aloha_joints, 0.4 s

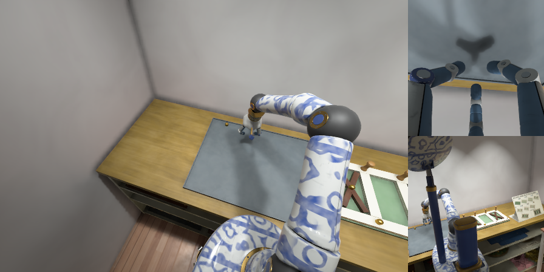R joints 6 54 34 82 -44 42 -25, 652 149 85, 25 3 -97, 35 93 12, 37, tips 0 -27 147, 23 13 147, -23 14 147. Torso joints 577. Base. Camera 12 176 776, 60 21 -78, 33 -94 0
[0.106, 0.942, 0.591, 1.424, -0.768, 0.737, -0.441, 0.26, 0.000, -0.027, 0.147, 0.023, 0.013, 0.147, -0.023, 0.014, 0.147, 0.577, 0.000, 0.000, 0.000]

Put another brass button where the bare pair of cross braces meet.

[-0.036, 1.157, 0.672, 1.043, -0.796, 0.840, -0.708, 0.26, 0.000, -0.027, 0.147, 0.023, 0.014, 0.147, -0.023, 0.014, 0.147, 0.577, 0.000, 0.000, 0.000]
